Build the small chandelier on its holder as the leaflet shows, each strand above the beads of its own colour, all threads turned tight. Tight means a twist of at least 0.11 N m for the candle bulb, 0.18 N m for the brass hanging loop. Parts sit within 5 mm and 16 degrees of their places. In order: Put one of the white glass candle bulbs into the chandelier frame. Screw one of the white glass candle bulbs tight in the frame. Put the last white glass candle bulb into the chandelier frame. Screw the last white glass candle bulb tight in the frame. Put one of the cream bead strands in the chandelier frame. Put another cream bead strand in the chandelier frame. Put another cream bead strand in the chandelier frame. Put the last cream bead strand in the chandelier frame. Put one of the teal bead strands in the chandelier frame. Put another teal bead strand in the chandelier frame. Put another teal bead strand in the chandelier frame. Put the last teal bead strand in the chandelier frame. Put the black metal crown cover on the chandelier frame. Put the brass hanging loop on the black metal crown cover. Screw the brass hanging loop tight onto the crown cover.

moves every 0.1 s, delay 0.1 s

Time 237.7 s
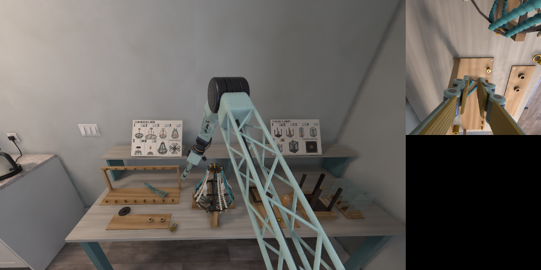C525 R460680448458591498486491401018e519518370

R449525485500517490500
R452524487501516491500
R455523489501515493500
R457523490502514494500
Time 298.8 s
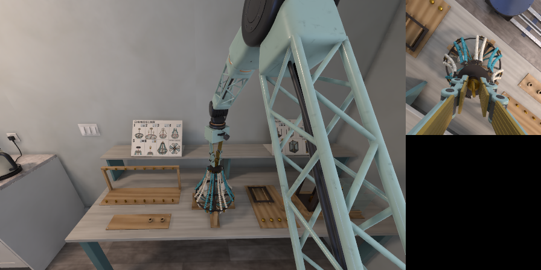C525 R518628423499600501411500455025e534474328

R501500498499543500500
R501500498499543500500
R500500498499543500500
R500500498499543500500
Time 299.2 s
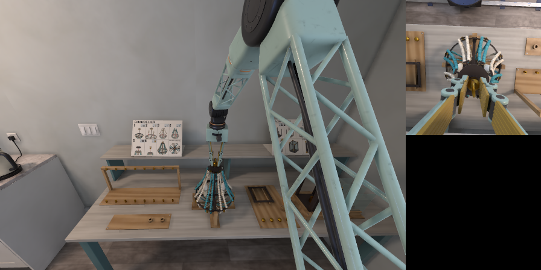C525 R518628423500600501401500516025e534474328

R500500498500543500500
R500500498500543501500
R500500498499542501500
R500500499499542501500
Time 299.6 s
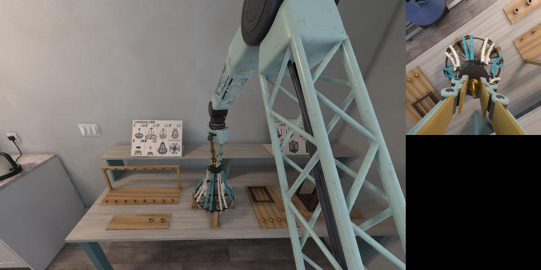C525 R518628423500600501429499571025e534473328

R500500499499543500500
R499500499500543500500
R499500499500543500500
R499500499500543501500
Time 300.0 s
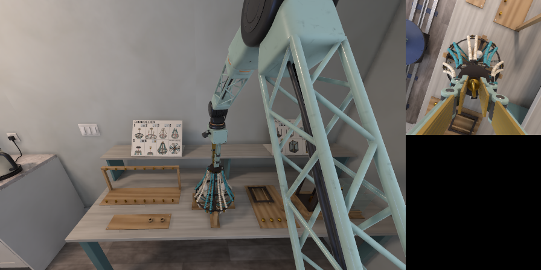C525 R518628423501600501483500599025e534474328

R499500499500543501500
R499500499500542501500
R499500500500542500500
R499500500500543500500
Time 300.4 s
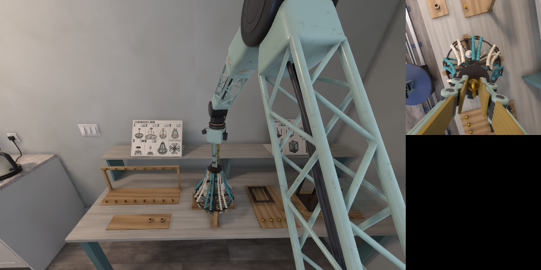C525 R518628423501600500543500590025e534474329

R499500500500543500500
R500500500500543501500
R500500500500537501521
R500500500500522500500
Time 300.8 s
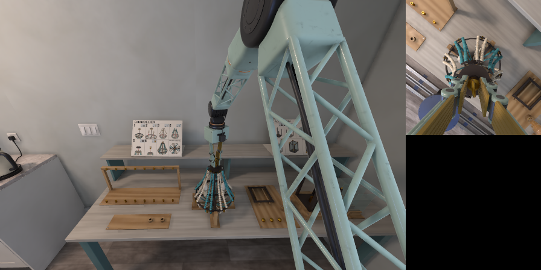C525 R518628423501600500588500548025e534474329

hold
hold
R500500500500494500500
R500500500500479501500
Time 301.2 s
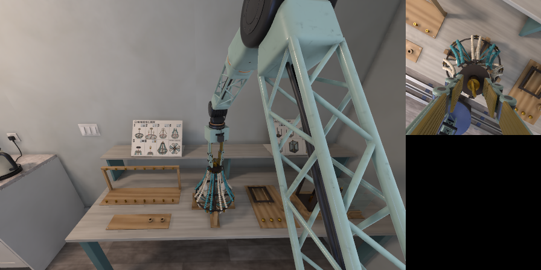C525 R518628423501600499593499537046e534474329

R500500500500465500500
R500500500500458500500
R499500500500457500500
R500500500500457500500
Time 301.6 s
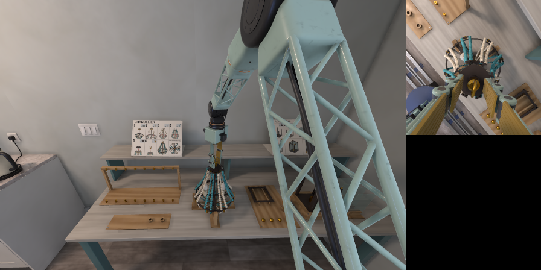C525 R518628423501600500564500577046e534474329

R501500500500457500500
R500500500500457500500
R500500500500457500500
R500500500500457500500
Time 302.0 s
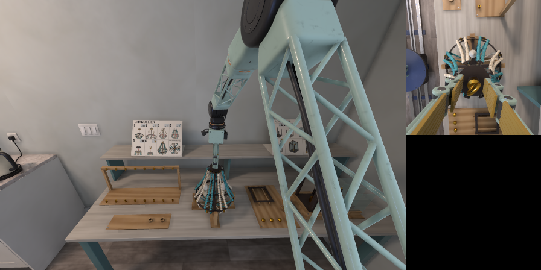C525 R518628423501600500507500600046e534474329

R500500500500457500500
R500500500500458500500
R500500500500458500500
R500500500500457500500
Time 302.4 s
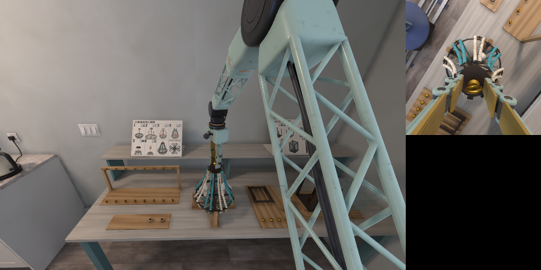C525 R518628423500600501448500585046e534474329

R500500500500457500500
R500500500500457500500
R500500500500458500500
R500500500500458500500
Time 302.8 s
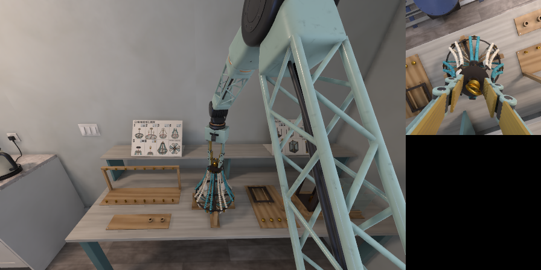C525 R518628423500600501408500539046e534474328

R500500500500457500500
R500500500500457500500
R500501500500457500500
R500500500500457500500
